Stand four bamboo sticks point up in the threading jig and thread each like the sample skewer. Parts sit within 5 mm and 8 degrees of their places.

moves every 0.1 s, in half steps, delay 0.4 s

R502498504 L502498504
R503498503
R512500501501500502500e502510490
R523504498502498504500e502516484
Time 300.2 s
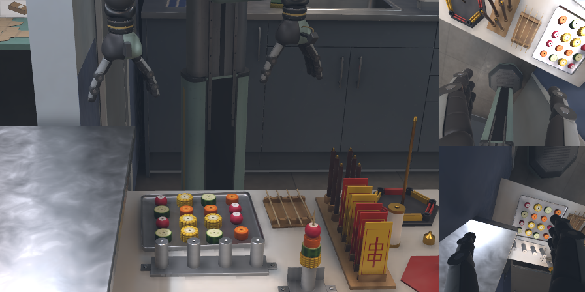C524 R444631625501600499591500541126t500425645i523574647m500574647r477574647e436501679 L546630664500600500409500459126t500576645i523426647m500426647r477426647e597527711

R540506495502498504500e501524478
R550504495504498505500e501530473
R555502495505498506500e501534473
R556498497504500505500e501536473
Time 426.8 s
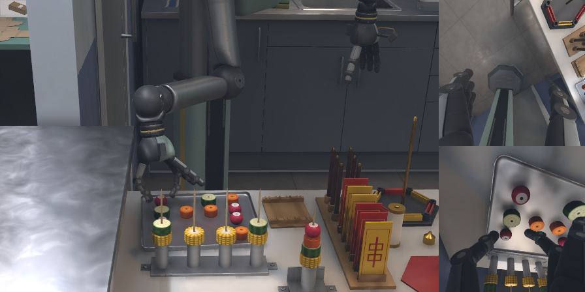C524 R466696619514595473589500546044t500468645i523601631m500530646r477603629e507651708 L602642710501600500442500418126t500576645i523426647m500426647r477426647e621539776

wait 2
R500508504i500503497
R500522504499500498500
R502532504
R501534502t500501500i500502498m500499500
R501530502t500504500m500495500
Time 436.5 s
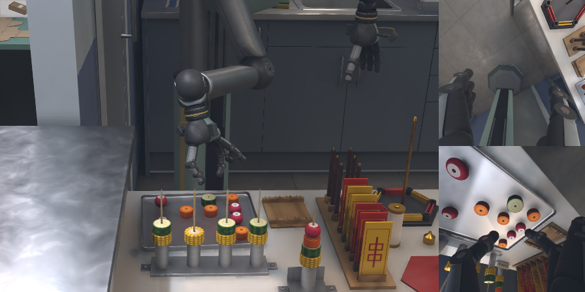C524 R496691635523595478571499571045t500468644i523602630m500530646r477602629e529647721 L602642710501600500442500418126t500576645i523426647m500426647r477426647e621539776

hold
hold
hold
hold
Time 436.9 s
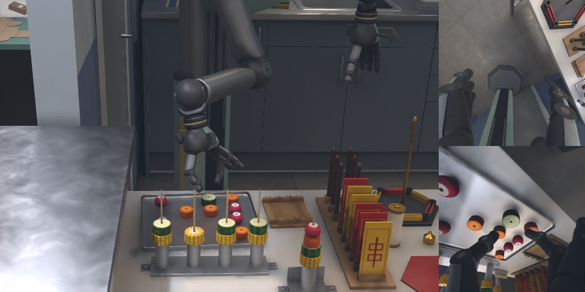C524 R496696637522595479571499571045t500468644i523603629m500530646r477602629e527648723 L602642710501600500442500418126t500576645i523426647m500426647r477426647e621539776

hold
R498498501
hold
hold
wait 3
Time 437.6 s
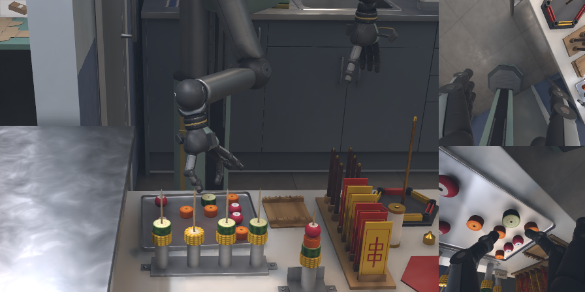C524 R496696636522595479571499571045t500468644i523603629m500530646r477602629e527648723 L602642710501600500442500418126t500576645i523426647m500426647r477426647e621539776

hold
R501508502
R501522502
R499532503500498500500
R499532503t500501500m500499500
R499528503t500504500m500496500
R501520502
R499510503t500504500m500496500
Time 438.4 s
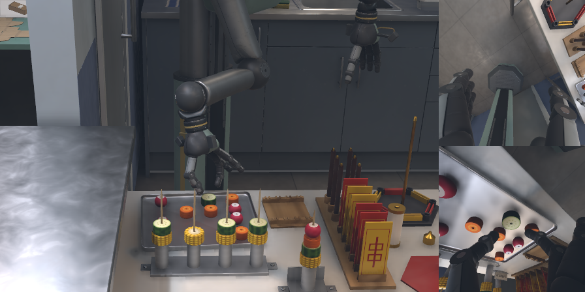C524 R496701636522595479571499571045t500468644i523603629m500530646r477602629e524650725 L602642710501600500442500418126t500576645i523426647m500426647r477426647e621539776

R499504503t500504500m500496500
Rt500499500m500499500
Rt500502500i500499501m500496499r500499501
Rt500505499i500495504m500491498r500496503
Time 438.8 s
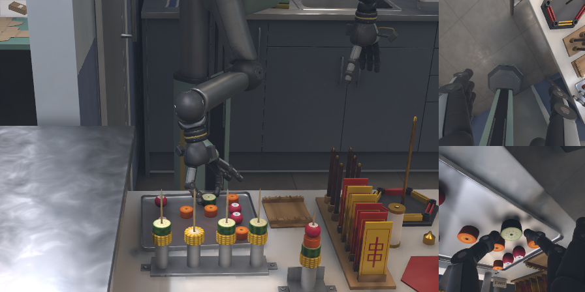C524 R496706636522595479570499571039t500471644i523603629m500527646r477602629e521651726 L602642710501600500442500418126t500576645i523426647m500426647r477426647e621539776

Rt500508498i500494505m500487497r500494505
Rt500508498i500494505r500494505
R499496503t500509498i500494505m500488497r500494505
R499494503i500494505r500493505
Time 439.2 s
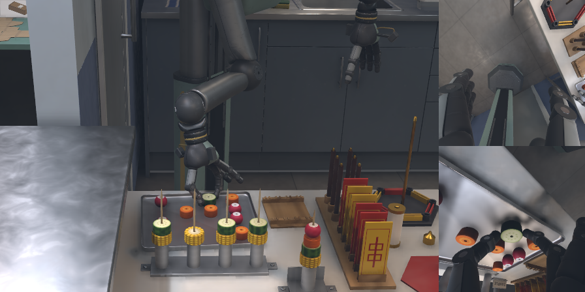C524 R496706636522595479570499571036t500472645i523601630m500526646r477601630e521651727 L602642710501600500442500418126t500576645i523426647m500426647r477426647e621539776

R498484501i500493505r500493504
R498474496i500493504r500493504
R497456484i500496503r500493504
R496440467i500495503r500494504
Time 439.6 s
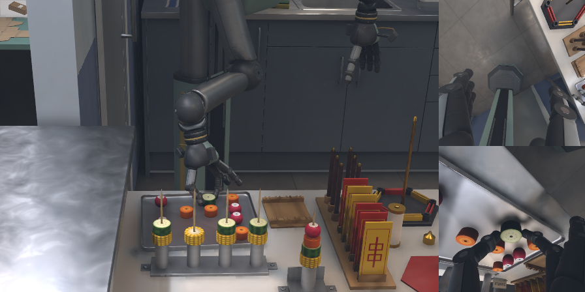C524 R496706636522595479570499571034t500473644i523594636m500524646r477594636e521651726 L602642710501600500442500418126t500576645i523426647m500426647r477426647e621539776

R495432445i500495503r500494503
R491428425i500498501r500494503
R489428411i500498501r500494503
R490430404
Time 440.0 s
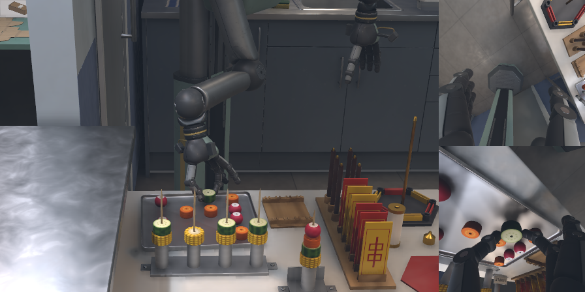C524 R495697632522595479570499571034t500473644i523588641m500524646r477585641e524649720 L602642710501600500442500418126t500576645i523426647m500426647r477426647e621539776

R491428401
R490430404i500498501
R489428402497502499500
R491428401
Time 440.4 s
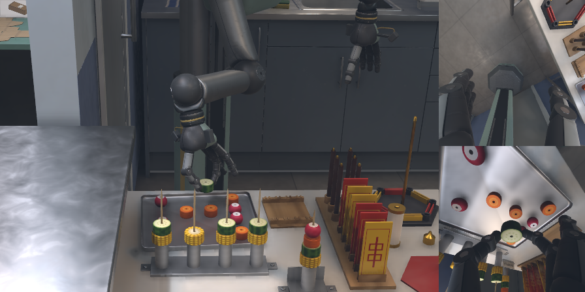C524 R494684616522595479570499571034t500473644i523584642m500524646r477579644e518646701 L602642710501600500442500418126t500576645i523426647m500426647r477426647e621539776

R490430404
R489430402
R489438413
R492442423
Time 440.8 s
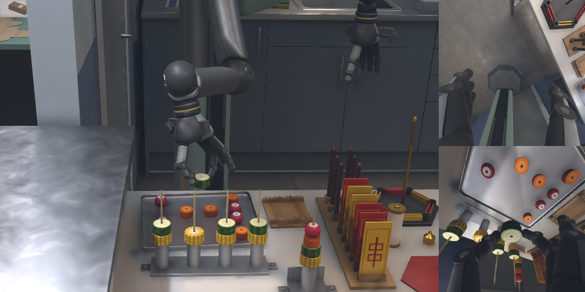C524 R491668591523595479571499571034t500473644i523583643m500524646r477578645e509637682 L602642710501600500442500418126t500576645i523426647m500426647r477426647e621539776

R495458445
R496470467
R499482483
R500490496
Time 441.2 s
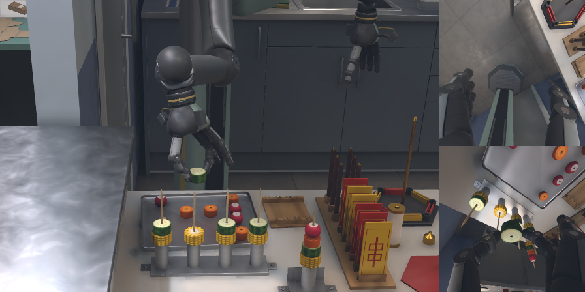C524 R489654570522595479571499571034t500473644i523583643m500524646r477578645e498623665 L602642710501600500442500418126t500576645i523426647m500426647r477426647e621539776

hold
R499496503
hold
hold
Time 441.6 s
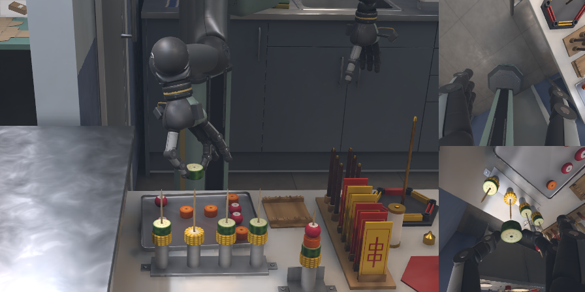C524 R488651565522595479571499571034t500473644i523583643m500524646r477578645e495618661 L602642710501600500442500418126t500576645i523426647m500426647r477426647e622539776

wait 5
R500496504
hold
hold
R500508504
R502518504501500502500
R502524504
R499524503
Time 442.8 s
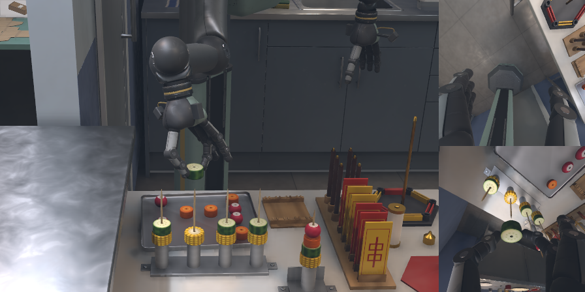C524 R488651565522595478571499571034t500473644i523583643m500524646r477578645e495618661 L602642710501600500442500418126t500576645i523426647m500426647r477426647e622539776

R499522503
R500518504
R500520504
R500526504
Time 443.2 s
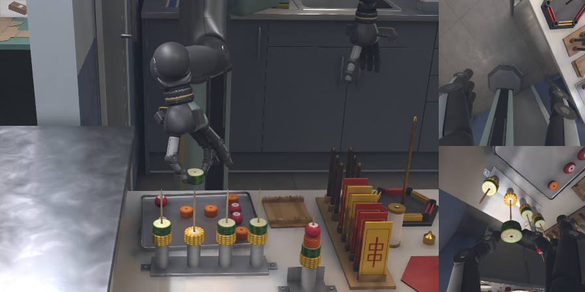C524 R489656565522595479571500571034t500473644i523583643m500524646r477578645e494619662 L602642710501600500442500418126t500576645i523426647m500426647r477426647e622539776

R499540503498500496500
R499554503496500495500
R497560503496498495500
R497558503496498495500
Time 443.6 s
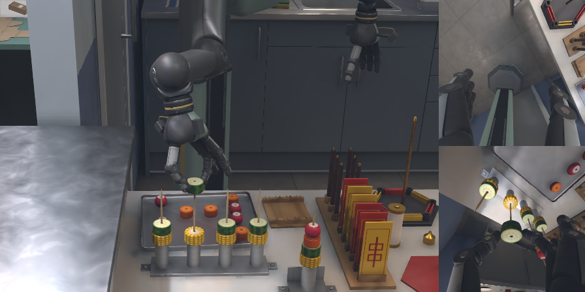C524 R489660565522595479571500571034t500473644i523583643m500524646r477578645e492621664 L602642710501600500442500418126t500576645i523426647m500426647r477426647e622539776

R498558505497500497500
R500556504497500497500
R500538504497500499500
R498516505
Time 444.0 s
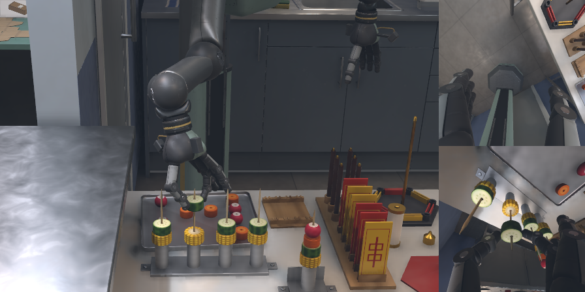C524 R488673565525594477570499571034t500473644i523583643m500524646r477578645e490624666 L602642710501600500442500418126t500576645i523426647m500426647r477426647e622539776

R500504504
hold
hold
hold
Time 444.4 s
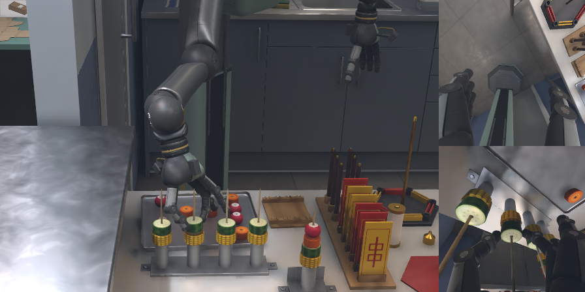C524 R488684565526593475570499571034t500473644i523583643m500524646r477578645e488625667 L602642710501600500442500418126t500576645i523426647m500426647r477426647e622539776

Rt500504499i500499500m500493498
Rt500501500i500499500m500499500
Rt500499500i500501500m500501500
Ri500501500
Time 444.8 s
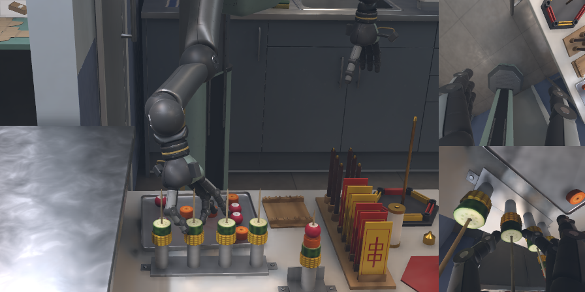C524 R488684565526593475570499571034t500473644i523582644m500525646r477578645e488625667 L602642710501600500442500418126t500576645i523426647m500426647r477426647e622539776

R499494503t500499500m500501500
R499490503499502498500t500499500
R499476503t500497500m500503500
R502458504t500497500e516498497
R502432504t500498500i500507495m500503500r500509495
R502414504i500513491r500514492
R499402503t500499500i500515489r500514492
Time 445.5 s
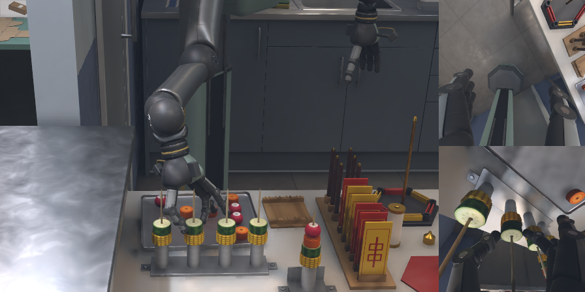C524 R488682565526593475571499570039t500470645i523583644m500527647r477578645e488625667 L602642710501600500442500418126t500576645i523426647m500426647r477426647e622539776

R501402506t500501500i500514489m500498500r500518488
R506416513501500502500t500502500i500509493m500496499r500513491
R516436521503502503500t500505499i500501499m500491498r500504497
R533474540506506504500t500502500i500502498m500499500r500503497
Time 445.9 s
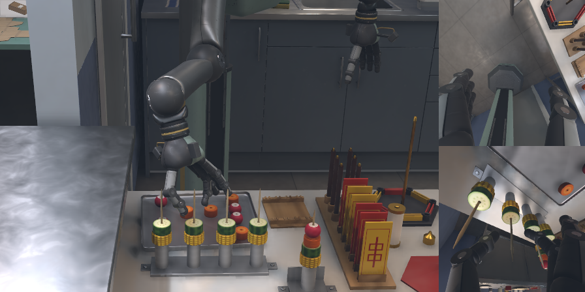C524 R488668565527593474571499570044t500469645i523591638m500530647r477587640e493623665 L602642710501600500442500418126t500576645i523426647m500426647r477426647e622539776

R549512555509508505500t500503500i500501500m500497500r500501499
R559542568510508507500t500499501i500502499m500503501r500503497
R565558576510510507500i500501499
R569568581510512508500r500501499
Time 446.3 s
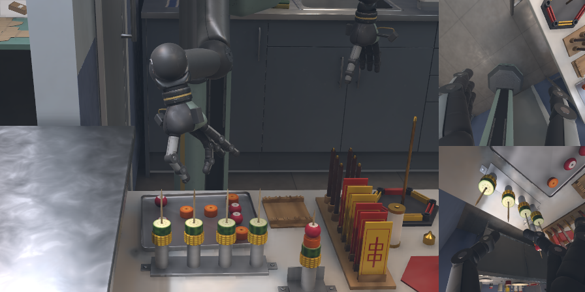C524 R492652569524594476573499569035t500471644i523600631m500524645r477600632e500623665 L602642710501600500442501418126t500576645i523426647m500426647r477426647e621539776

R564570574510512508500
R555580565510510507500
R543586551510510507500
R525592532507508506500
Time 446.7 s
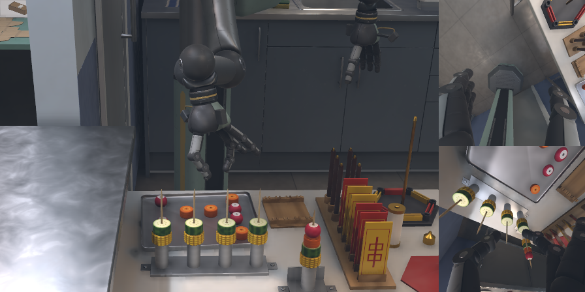C524 R506664585517597481578499563038t500471645i523602629m500527646r477602629e508635679 L602642710500600500442500418126t500576645i523426647m500426647r477426647e621539776

R512594517506506504500
R504578509503504503500
R502554504501504502500
R501528502
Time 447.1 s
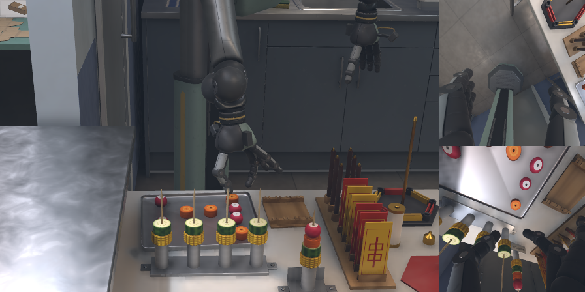C524 R515680595510598486582499557039t500471645i523602629m500527646r477603629e506644690 L602642710501600500442500418126t500576645i523426647m500426647r477426647e621539776

R501508502500500500500
hold
R499496503
hold
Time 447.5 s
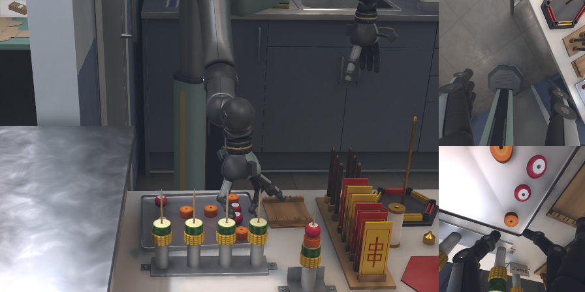C524 R516696596508599488584500554039t500471645i523602629m500527646r477603629e501645692 L602642710501600500442500418126t500576645i523426647m500426647r477426647e621539776

R499498503
hold
hold
hold
hold
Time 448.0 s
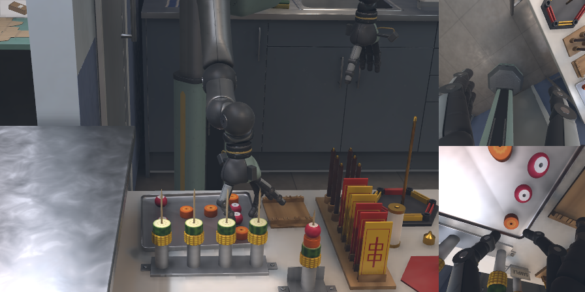C524 R516697596508599489584500554039t500471645i523602629m500527646r477603629e501645692 L602642710501600500442500418126t500576645i523426647m500426647r477426647e621539776

hold
R499508503
R499520503
R499530503
R499532503t500502500m500499500
R499530503t500506500m500496500
R499520503
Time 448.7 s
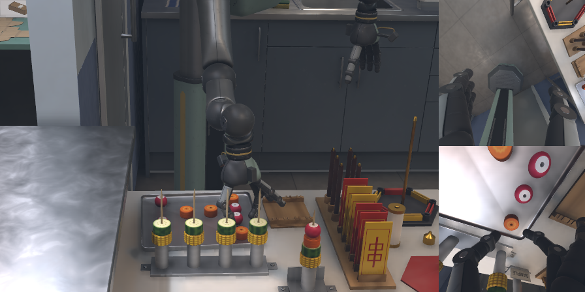C524 R516700596508599489584500554039t500471645i523602629m500527646r477603629e500645692 L602642710501600500442500418126t500576645i523426647m500426647r477426647e621539776

R501510502t500506500m500496500
R501502502t500506500m500496500
Rt500502499i500500501m500497499
Rt500504498i500498502m500491497r500496503
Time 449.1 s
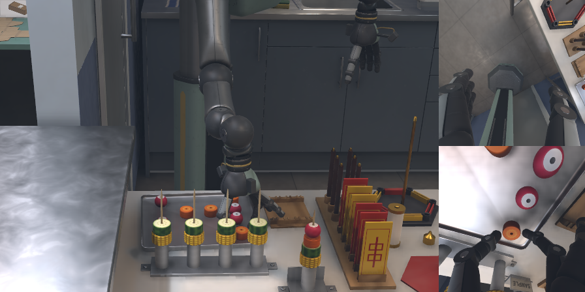C524 R516706596508599489584500554031t500475645i523602629m500524646r477603629e498645692 L602642710501600500442500418126t500576645i523426647m500426647r477426647e621539776

Rt500507497i500494505m500486496r500494505
Rt500508497i500494505r500494505
Rt500509498i500494505r500494505
Ri500494505r500494505
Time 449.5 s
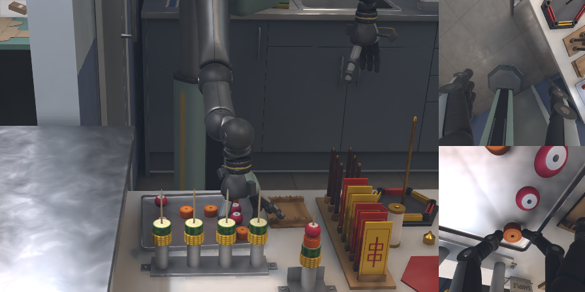C524 R516706596508599489584500554029t500476645i523602630m500523646r477601630e498645691 L602642710501600500442500418126t500576645i523426647m500426647r477426647e621539776

R499494503i500493505r500493505
R496482502i500493504r500493504
R493468499i500493504r500493504
R485446491i500493504r500493504
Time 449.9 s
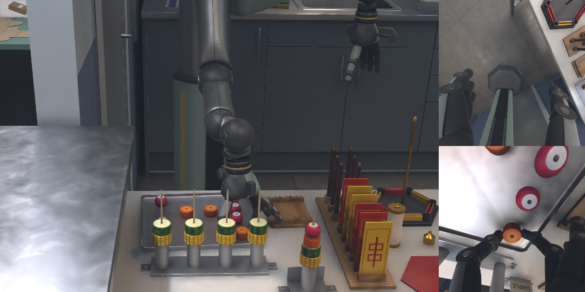C524 R516706596508599489584500554028t500477645i523594636m500522646r477594636e498645691 L602642710501600500442500418126t500576645i523426647m500426647r477426647e621539776

R475424483i500493504r500493504
R458406470i500493504m500487496r500493504
R446404463i500493503r500494503
R439402457
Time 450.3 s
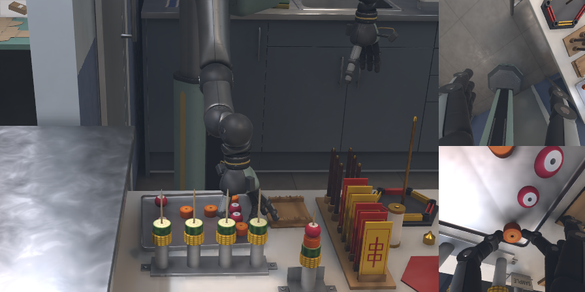C524 R514700595508599489584500554028t500477645i523587640m500523646r477586641e499645691 L602642710501600500442500418126t500576645i523426647m500426647r477426647e621539776

R436400454
R430398452
R431400454
R430408452
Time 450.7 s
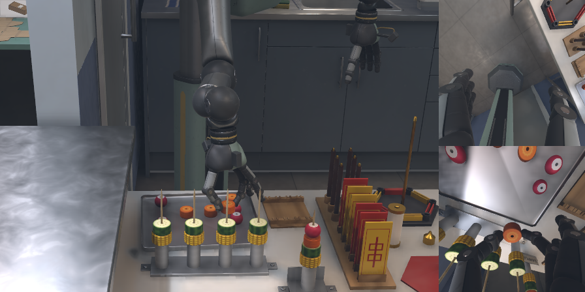C524 R502677586508599489584499554028t500477645i523578645m500523646r477579645e500638681 L602642710501600500442500418126t500576645i523426647m500426647r477426647e621539776

R427418449
R427438449
R433462453
R444478464
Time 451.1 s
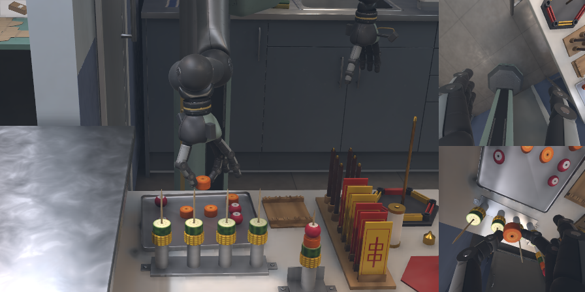C524 R487657574508599489584499554028t500477645i523577645m500523646r477578645e495625667 L602642710501600500442500418126t500576645i523426647m500426647r477426647e621539776

R461490476
R482496488
R492496497
hold
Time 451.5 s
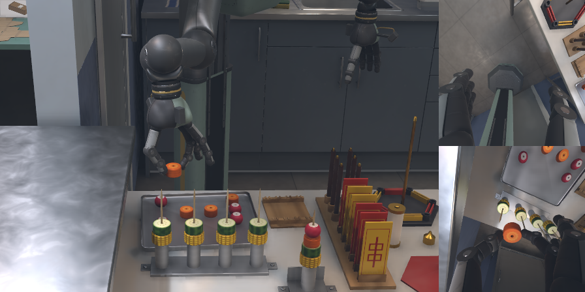C524 R473650565508599489584499554028t500477645i523577645m500523646r477578645e484610657 L602642710501600500442500418126t500576645i523426647m500426647r477426647e622539776

hold
hold
hold
hold
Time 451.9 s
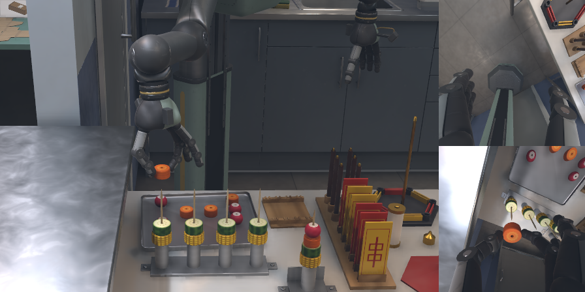C524 R471650563508599489584499554028t500477645i523577645m500523646r477578645e481607656 L602642710500600500442500418126t500576645i523426647m500426647r477426647e622539776

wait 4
R498508505
R498520505
R501526506e500508504
R501526506e500508504
R500524504e496504502
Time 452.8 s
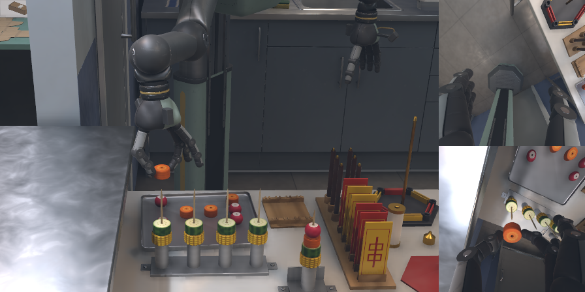C524 R471652563508599489584500554028t500477645i523577645m500523646r477578645e481608656 L602642710501600500442500418126t500576645i523426647m500426647r477426647e622539776

R500520504e496500500
R500522504e496498500
R498526505e496498500
R498532505e496500500
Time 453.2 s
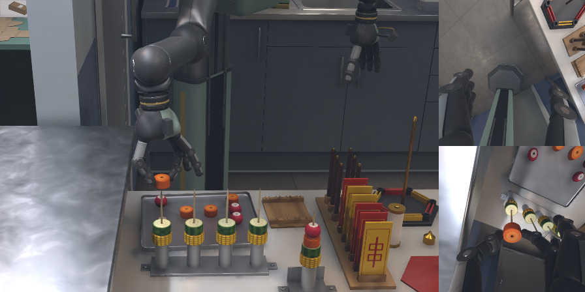C524 R471658563508599489584499554028t500477645i523577645m500523646r477578645e481610658 L602642710501600500442500418126t500576645i523426647m500426647r477426647e622539776

R500538504e496500500
R500542504e496500500
R498542505e493498499
R498542505e494496496
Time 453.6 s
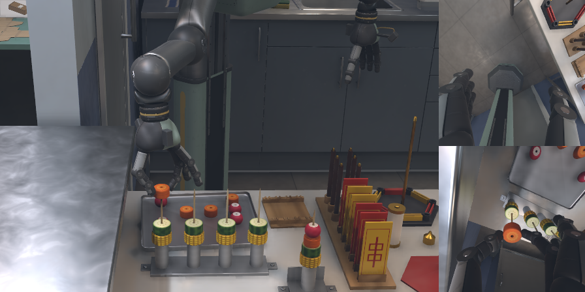C524 R471664564508599489584499554028t500477645i523577645m500523646r477578645e480611659 L602642710501600500442500418126t500576645i523426647m500426647r477426647e622538776

R498540505e494494496
R500528504e498492495
R500514504
hold
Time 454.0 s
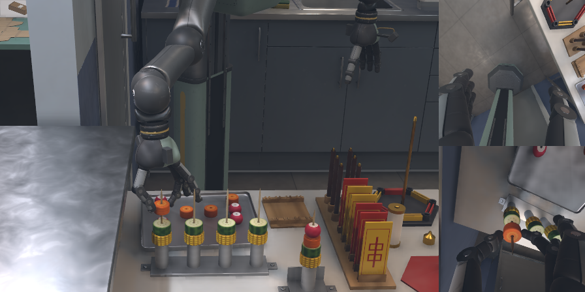C524 R471675564508599489584499554028t500477645i523577645m500523646r477578645e479612659 L602642710501600500442500418126t500576645i523426647m500426647r477426647e622539776

hold
hold
R500498504
hold
